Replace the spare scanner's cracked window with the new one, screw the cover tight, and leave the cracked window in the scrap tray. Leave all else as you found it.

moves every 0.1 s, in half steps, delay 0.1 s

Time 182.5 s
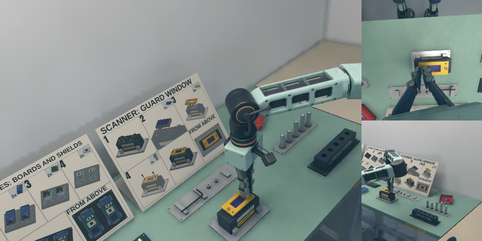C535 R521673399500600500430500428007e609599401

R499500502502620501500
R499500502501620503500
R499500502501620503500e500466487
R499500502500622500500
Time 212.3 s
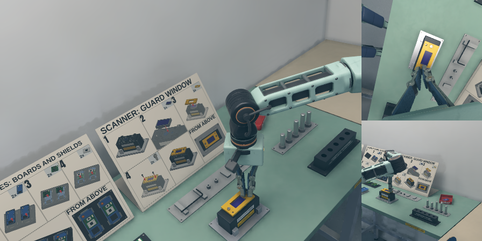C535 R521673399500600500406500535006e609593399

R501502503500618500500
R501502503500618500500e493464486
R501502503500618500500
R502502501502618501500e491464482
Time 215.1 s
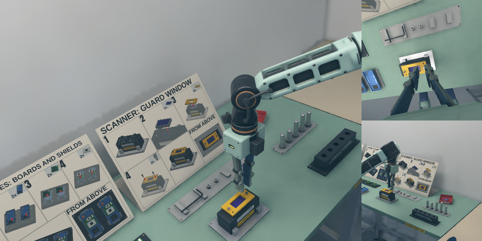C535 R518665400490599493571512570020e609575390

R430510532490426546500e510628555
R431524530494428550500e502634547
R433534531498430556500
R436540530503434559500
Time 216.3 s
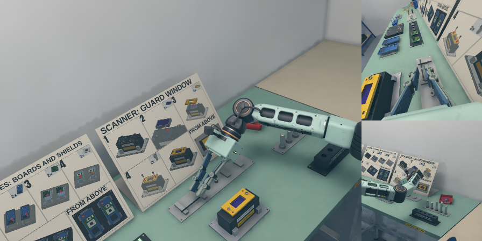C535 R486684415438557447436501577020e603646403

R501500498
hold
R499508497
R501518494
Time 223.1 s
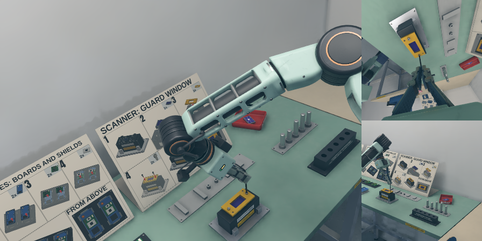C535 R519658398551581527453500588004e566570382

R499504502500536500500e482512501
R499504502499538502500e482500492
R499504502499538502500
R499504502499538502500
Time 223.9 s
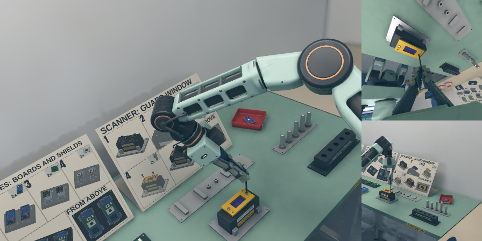C535 R519658400559581496506500600003e559575382

R501504503500540504500
R501504503500540504500
R501504503498540504500
R501504503498542504500
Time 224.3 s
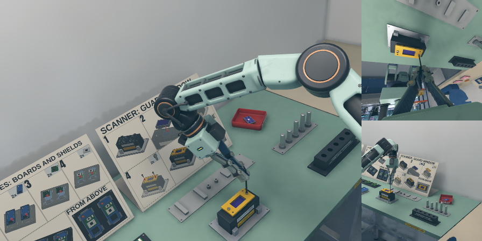C535 R519658400556581481533500594003e560578384

R501504503501542503500
R501504503501540503500
R501504503500542504500e533508520
R503504503500542504500
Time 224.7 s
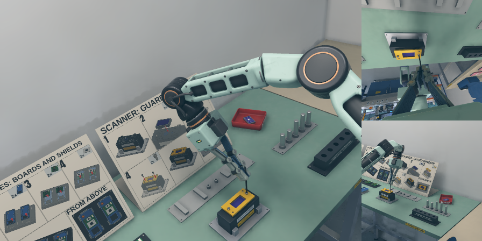C535 R519658401549580466557499582003e561581387

R503504503500542504500
R504504502502542505500
R504504502502542505500
R504504502502544505500
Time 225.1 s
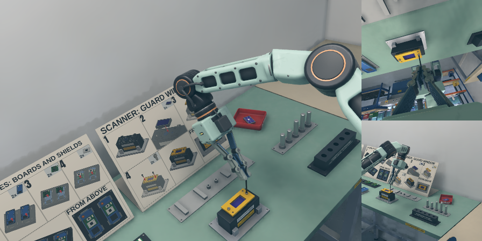C535 R520658401538580454578499563003e566582390

R504504502502544505500
R504504502503542503500e554492512
R504504502503542503500e567502518
R504504502502542505500e576504517
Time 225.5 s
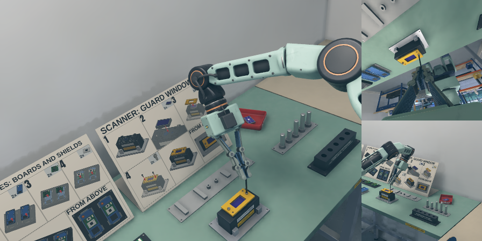C535 R520658402524580445592499539003e573581392

R504504500503544503500e578506517
R504504500505544504500e579506515
R504504500505534504500e566504509
R504504502505524504500
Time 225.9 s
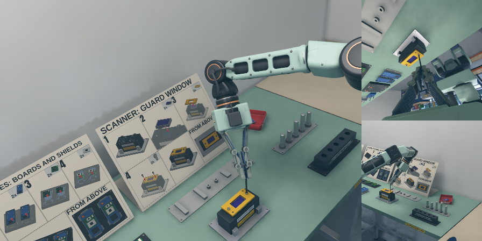C535 R521658402509580441599499513003e586584396

R502504501505520504500e541496501
R502504501505520504500
R502504501505518504500e541498501
R503504499505520504500e543500502
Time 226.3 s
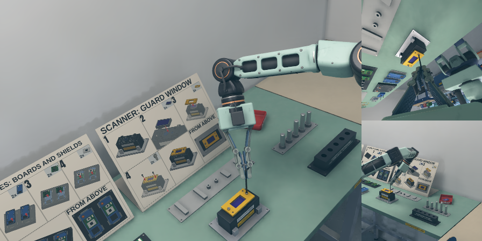C535 R521658402503580440600499503003e592585397

R503504499505522504500e547498500
R504504500505524504500
Re537494495
R502504501505510503500
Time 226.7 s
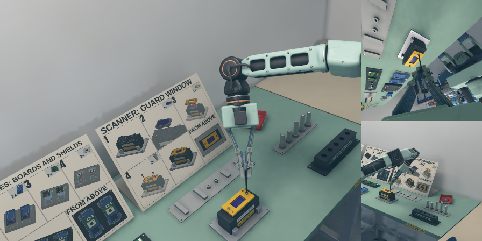C535 R521658402496580440600499492003e597586397

hold
hold
R500504500505480504500
R497504501505454504500
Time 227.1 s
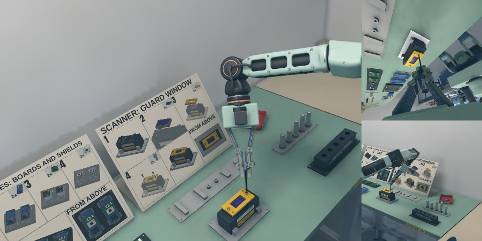C535 R521658402497580440600499494003e598587398

R496502500505442503500
R496502500504444502500
R497502501504464502500
hold
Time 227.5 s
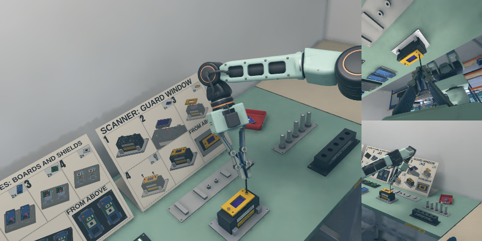C535 R520658402519581444595501533003e585591398

R501502503502498501500
hold
hold
R501498503
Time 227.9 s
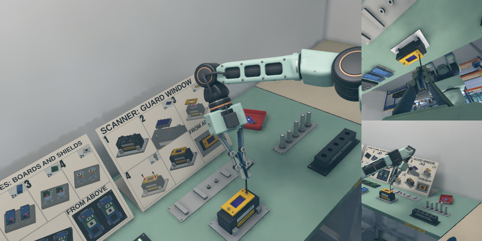C535 R520658402520581445594501535003e583591398

R501494503
R501488503
R501484503
R500482500
R499484497501496503500
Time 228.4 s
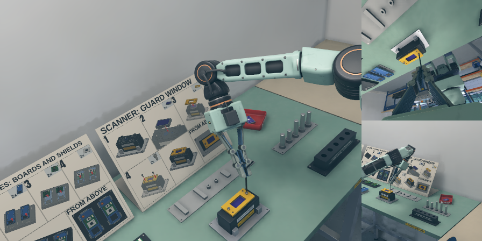C535 R520656402520581445594501535003e583590398

R497486497505482513500
R494490493509464524500
R491494487515442534500e527480495
R486496483520428538500e534478494
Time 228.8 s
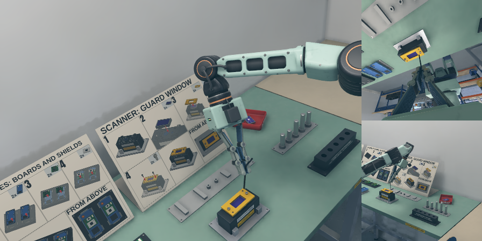C535 R520653401519585451588508548003e585586397

R486496483521422536500e530478492
R486496483522418532500e528480491
R484498482523416526500e523484493
R485498480523416522500
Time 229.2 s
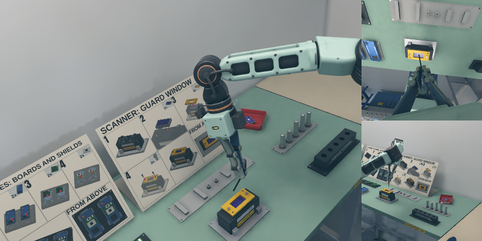C535 R517652397516596476543515589003e591582395

R485500480524416515500
R486500483524414509500
R484500482526414501500e496490494
R484500482528416497500e492492494
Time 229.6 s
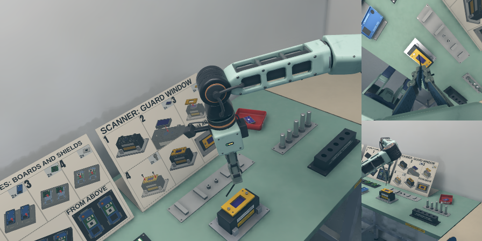C535 R514652393510599504479498598003e594578393

R485500480530416492500e486488491
R485500480530416487500e481484489
R485502480531418481500e473482487
R486502483533422476500e467484487
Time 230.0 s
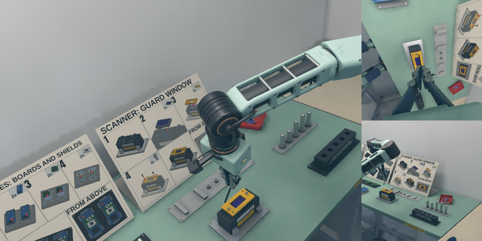C535 R510652389505595531425483564003e591576391

R486504483536424470500
R486506483532430469500
R491506487525450474500
R496504494517468483500e478494490
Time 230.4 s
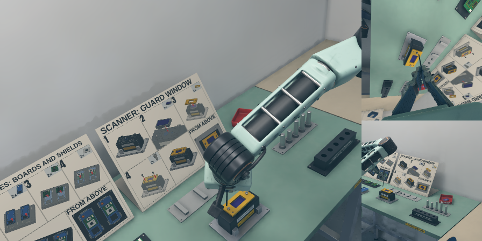C535 R507653385499584555401493509003e583571387

R499502497506486492500
R500502500501496498500
hold
hold
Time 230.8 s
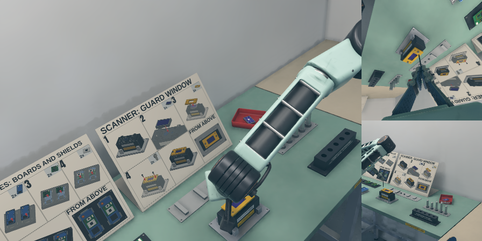C535 R507654384496579561400500494003e580570386

R503506493500496500500
R504512486501494503500
R503510493501494503500
R500508504
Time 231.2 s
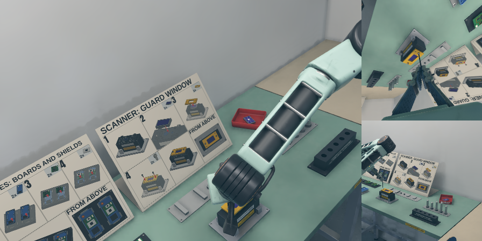C535 R507655383494579561400500491003e580570386

hold
R501502503
hold
hold
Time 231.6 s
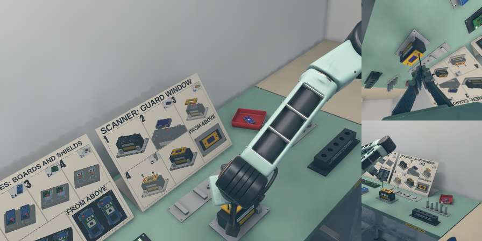C535 R507656383493579561401499490003e581571387

hold
R499502502
R499504506
R499504506
R499504506
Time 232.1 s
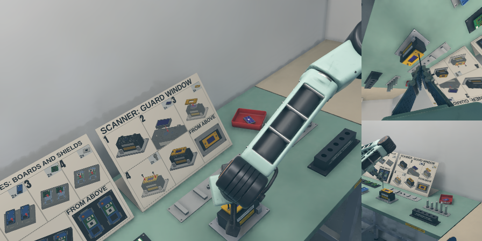C535 R507657384493579561401499490003e581571387

R500504504
R500506500
R501506498
R500508500
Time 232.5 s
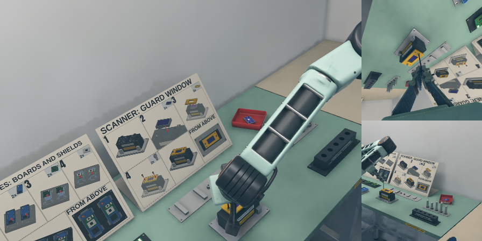C535 R507657385493579561401499490003e581571387

hold
hold
R498504499500508500500
R498504499500518500500e472508498
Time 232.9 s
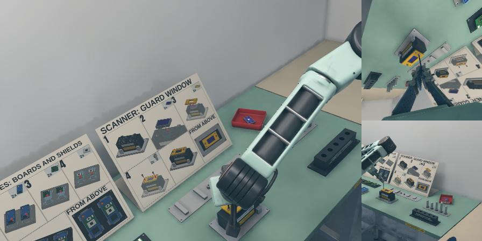C535 R507658385493579561401499490003e581571387

R497504501500526500500
R497504501497532501500
R496504500499536502500
R496506500500538500500e453498483
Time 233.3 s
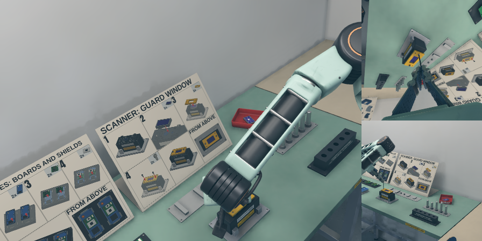C535 R507658385505579561400500508003e573572386

R496506500500538500500e458488476
R497506501497538501500
R497506503497538501500e467496480
R497506503497540501500e467492476
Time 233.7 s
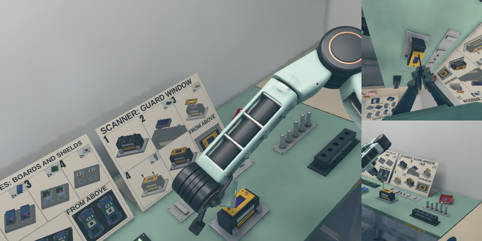C535 R506658385521578559406500535003e564571381

R497506503499540502500
R497506503497538501500e473502487
R497506503497538503500e474498484
R497506503497540503500
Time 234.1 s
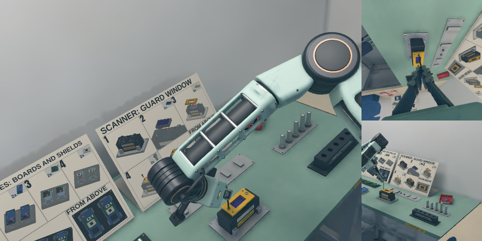C535 R505658385537578551419500559003e557571377

R498506504497540503500e480506491
R498506504497540503500e480502486
R498506504498540504500
R498506504498540504500e485508495
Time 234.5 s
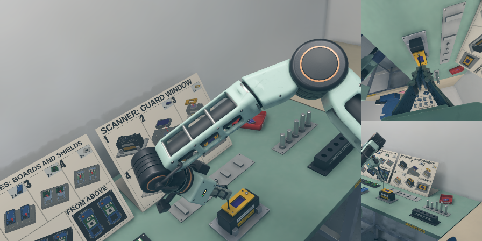C535 R505658386549578539438500579003e551571373

R498506504497540503500e486504491
R498506504497540503500
R500506504498542504500
R500506504498542504500
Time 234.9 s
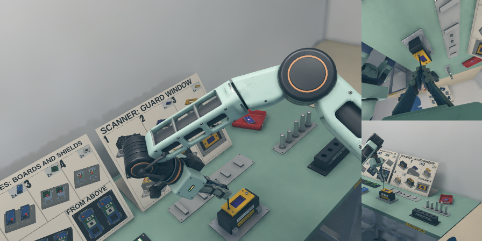C535 R504658386558578524462499593003e546573372

R500506504498542504500
R500506504497542505500
R500506504497542505500
R500506504498540504500
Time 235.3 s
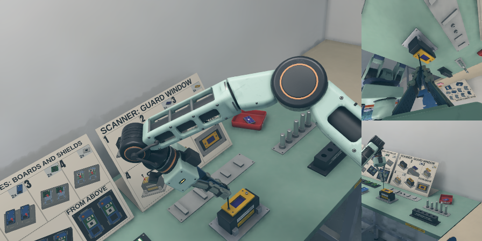C535 R504658387562578508489499599003e544578373

R500506504498532504500
R501506503497524505500
R501506503497520505500
R501506503497518505500
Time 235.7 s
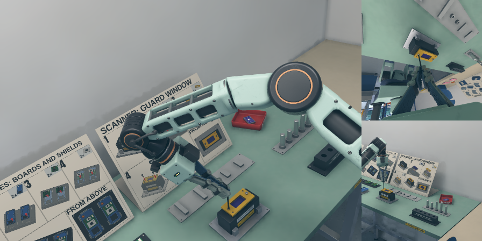C535 R504658388563578496509498600003e544581375

R501506503497518505500
R501506503497518505500
R501506503497518505500
R501506503497520505500
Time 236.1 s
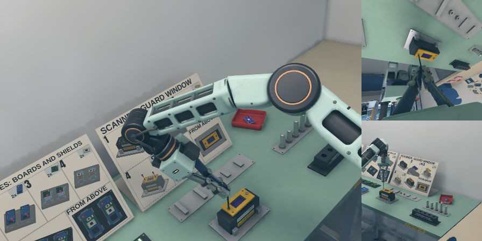C535 R504658388562578490518498598003e544582376

R501506503497520505500
R501506503497520505500
R501506503497518505500
R501506503497520505500
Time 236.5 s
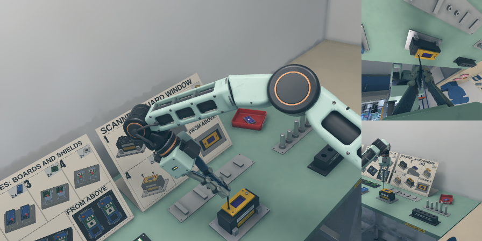C535 R504658388561578484527498596003e544583377

R503506503499530506500
R503506503499538506500
R503506503499536506500
R503506503499528506500e527504523
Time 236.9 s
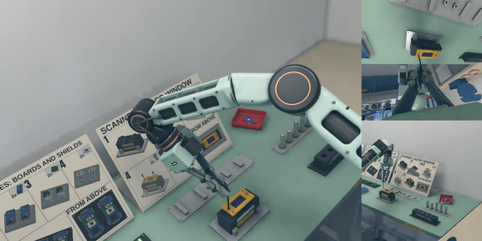C535 R504658389558578475542498591003e546584379

R503506503499520506500
hold
hold
R501506498499480506500
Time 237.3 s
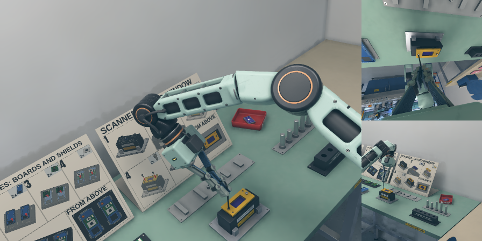C535 R505658389555578469551498586003e547585381

R499506497499450506500
R498506495500436504500
R500504496501440503500
R501504498500462500500
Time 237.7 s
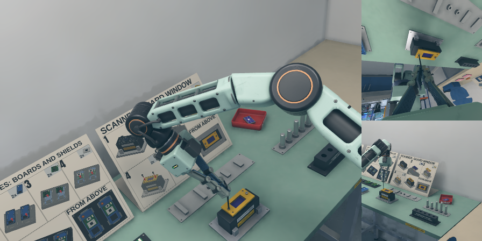C535 R504658388560579486523499597003e545582378

hold
R499504502498498499500
hold
hold
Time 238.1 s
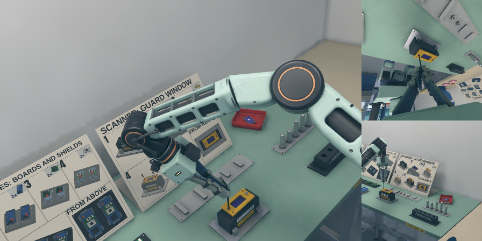C535 R504658388562579496506500600003e545581376

R500500500
R502496501
R502488501
R500484500
R500484500
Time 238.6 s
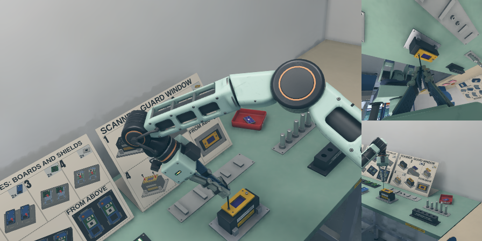C535 R504657388561579496506500600003e546580376

R498484499499498502500
R496478505490496513500
R490476513477494525500
R482496529468492536500
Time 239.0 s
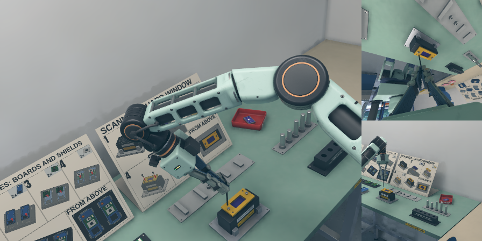C535 R504653388559581495504503600003e547577376

R473524540462490544500
R468544545461486550500
R472550542464486554500
R473552538467486557500
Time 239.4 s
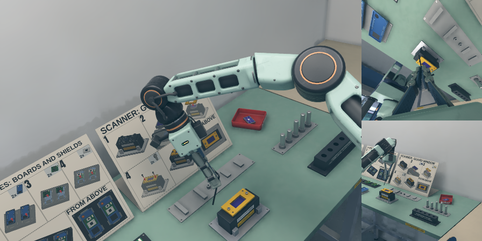C535 R498656396533591476492528596003e559580385

R474552537471486557500
R473554534476486562500
R473556534478486562500
R476556533482488562500
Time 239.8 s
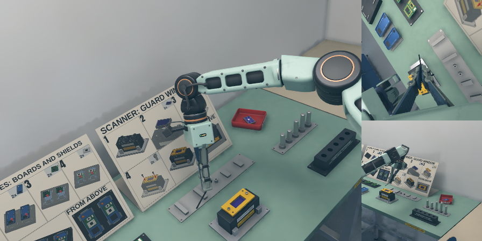C535 R493667404497591458467539586003e574592397

R476556533486490564500
R477554531488490563500
R480554528492492560500
R484542519494496546500
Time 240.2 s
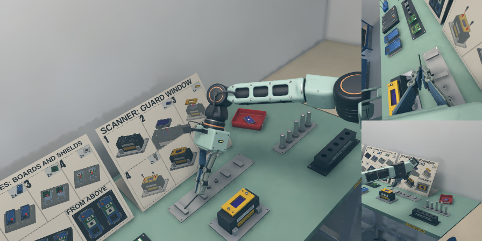C535 R488679411462575446443527578003e589613405

R493526510497500530500
R497514503500500513500
hold
hold
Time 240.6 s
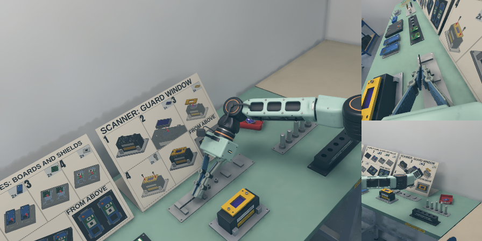C535 R486686414446562444437514576003e596627406

R500500500
hold
R502504501
R502510501
R502512501
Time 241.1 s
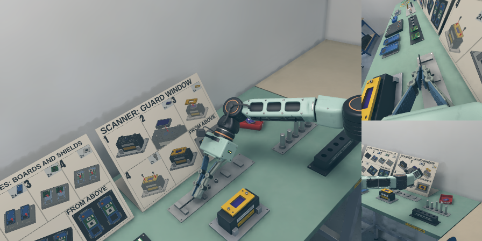C535 R485686414446562444437514576003e596627406

R500512500
R500512500
R500510500
R501510503
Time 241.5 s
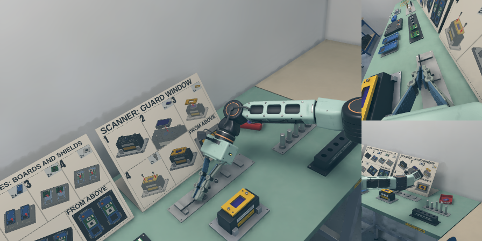C535 R486689414446562443437514576003e596629406

R501510503
R500510500
R500500500
hold
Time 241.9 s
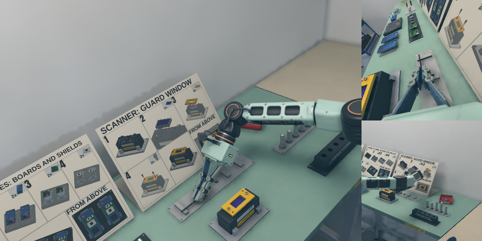C535 R486690414446562444437514576003e595629406

hold
hold
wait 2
R500500500500500500514
R500500500500500500512
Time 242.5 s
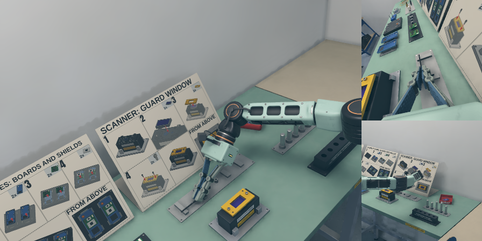C535 R486690414446562444437514576003e595629406

hold
hold
R501496498
R501480498e507502499
